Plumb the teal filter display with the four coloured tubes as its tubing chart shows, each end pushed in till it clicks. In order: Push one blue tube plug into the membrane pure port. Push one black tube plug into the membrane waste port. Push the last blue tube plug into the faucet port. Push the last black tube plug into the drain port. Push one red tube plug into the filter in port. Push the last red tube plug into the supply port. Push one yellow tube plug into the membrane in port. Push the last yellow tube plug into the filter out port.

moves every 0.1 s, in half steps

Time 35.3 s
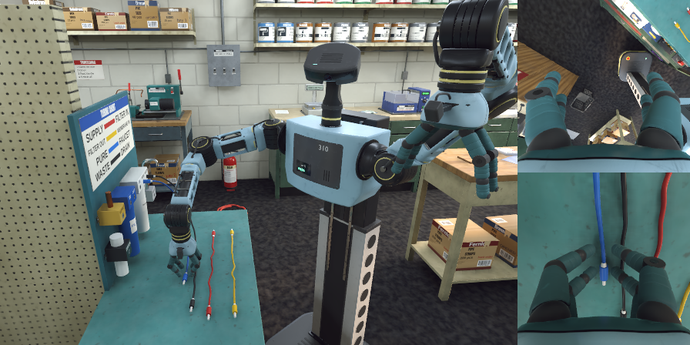C521 R439674477500599512600500502021t519481631i519518631m481518631r481482631e449590542 L576547373500600500434500576112t519566631i519434631m481434631r481566631e622522427

hold
hold
Rt500505500i500495500m500496500r500504500
hold
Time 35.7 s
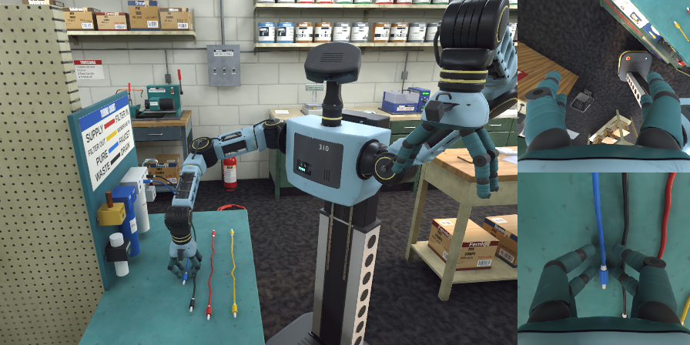C521 R439675478499599511600501502020t519482631i519518631m481518631r481481631e450591541 L576547373500600500434500576112t519566631i519434631m481434631r481566631e622522427

Rt500505500i500495500
Rt500505500i500495500m500496500r500505500
Rt500505500i500495500m500496500
Rt500505500i500495500r500505500
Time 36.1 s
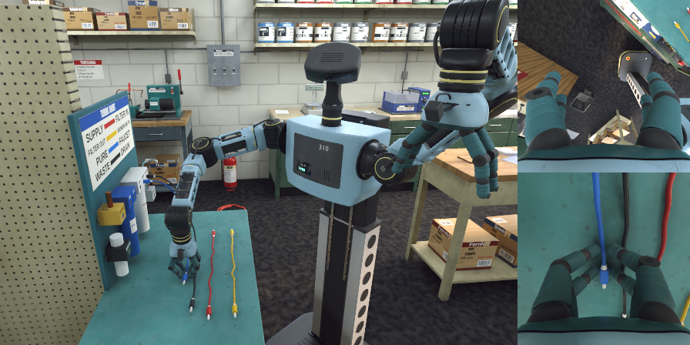C521 R439675478499599511600501502007t519489631i519512631m481515631r481484631e450591542 L576547373500600500434500576112t519566631i519434631m481434631r481566631e622522427

Rt500505500i500495500m500496500r500505500
Rt500505500i500495500m500496500r500505500
Rt500506500i500494500m500501500r500501500
Rt500507499i500493499m500501500
